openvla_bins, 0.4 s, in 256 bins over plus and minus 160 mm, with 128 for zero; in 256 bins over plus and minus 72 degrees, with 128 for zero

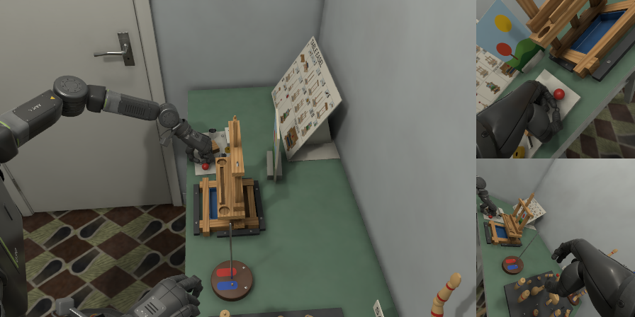R -105 271 736, 28 42 86, 59 -78 18, 46, tips 15 16 124, 24 77 125, 6 77 125, -10 40 66, -21 39 59. L -131 19 1428, 1 71 71, -98 -13 14, 0, tips 17 -35 106, 19 -56 107, 7 -43 73, -10 -41 65, -21 -39 59. Base. Camera 1021, 0 -71 -71

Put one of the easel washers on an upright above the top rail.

128 128 128 128 128 128 121 128 128 128 128 128 128 128 128 128 128 128 128 128 128 128 128 123 123 128 128 128 0 128 126 128 128 129 128 128 128 125 128 128 126 128 128 126 128 128 128
